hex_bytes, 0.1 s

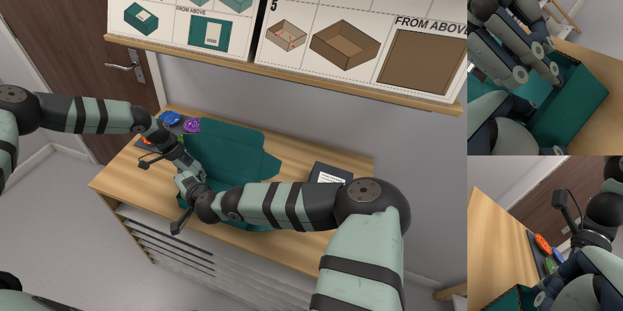R -134 572 364, -21 93 31, -51 -37 78, 0, tips 18 37 67, 14 44 106, 5 37 63, -9 33 56. L -122 617 421, -4 100 2, -92 -4 39, 18, tips 12 -24 104, 17 -54 105, 4 -55 105, -10 -55 102. Base. Camera 645, 2 75 66, 100 -2 0

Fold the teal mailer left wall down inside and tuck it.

800800800800800800FFF800800800800800800800800800800800800800800800800800800CB07FE7EB8078008008007F380C80080081B7FF800800800
